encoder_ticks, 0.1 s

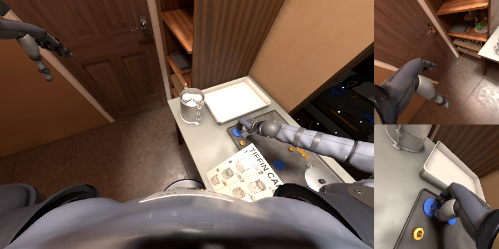R joints 39 69 -79 107 26 -32 53, 458 -308 831, 0 0 -100, 96 28 0, 2, tips 15 34 124, 16 57 126, 6 44 69, -10 40 61, -21 39 55. L joints 63 78 -30 113 78 -91 28, 480 401 1242, 0 0 -100, -100 0 0, 96, tips 15 12 123, 21 -106 124, 4 -106 125, -13 -107 122, -28 -104 102. Torso joints 789. Base. Camera 117 0 1484, 51 0 -86, 0 -100 0
2493,2830,1144,3266,2345,1686,2647,2,15,34,124,16,57,126,6,44,69,-10,40,61,-21,39,55,2761,2932,1704,3328,2938,1017,2370,96,15,12,123,21,-106,124,4,-106,125,-13,-107,122,-28,-104,102,789,0,0,2048

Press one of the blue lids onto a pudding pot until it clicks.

2553,2863,1124,3317,2395,1655,2628,0,16,45,120,18,45,122,6,44,67,-10,40,59,-21,39,54,2762,2933,1705,3328,2940,1016,2369,96,15,12,123,21,-106,124,4,-106,125,-13,-107,122,-28,-104,102,789,0,0,2048
